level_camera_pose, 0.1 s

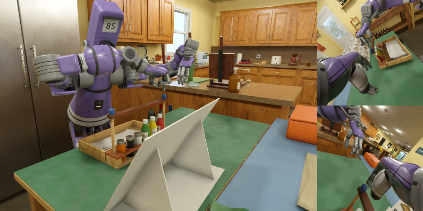R 25 175 944, 31 94 15, 93 -33 17, 0, tips 21 44 80, 17 46 124, 6 44 75, -10 41 66. L 130 164 1118, -2 100 -6, 34 7 94, 60, tips 15 -10 125, 24 -84 125, 6 -84 125, -10 -40 66. Base. Camera 424, 0 26 97, 100 -1 0
R506544486531594515593467517000t500500500i500500500m500500500r500500500 L533541529498600494534507594060t500500500i500500500m500500500r500500500 B500500500

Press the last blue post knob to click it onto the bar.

R506545486i500501501 Li500499500r500500499
